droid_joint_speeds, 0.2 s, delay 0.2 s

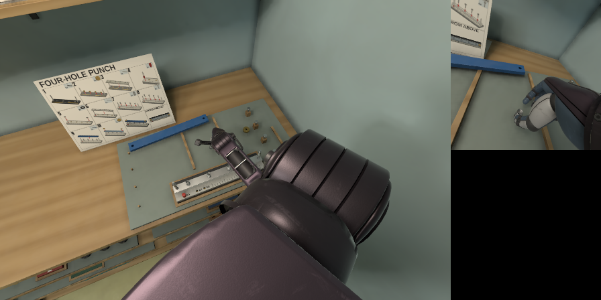R joints -5 12 13 89 -6 -49 56, 427 -342 54, 25 16 -95, 56 -83 1, 15, tips 13 20 104, 13 58 105, 6 37 62, -8 34 56, -18 32 50. Torso joints 858. Base. Head -48 60. Camera 94 -52 762, 33 -37 -87, -75 -67 0

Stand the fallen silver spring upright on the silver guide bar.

[0.00, 0.00, 0.00, 0.00, 0.00, 0.00, 0.00, 0.02, -0.001, -0.060, -0.013, 0.013, 0.050, -0.010, 0.001, 0.180, 0.080, 0.000, 0.000, 0.000, 0.000, 0.000, 0.000, 0.000, 0.000, 0.000, 0.00, 0.00, 0.00]
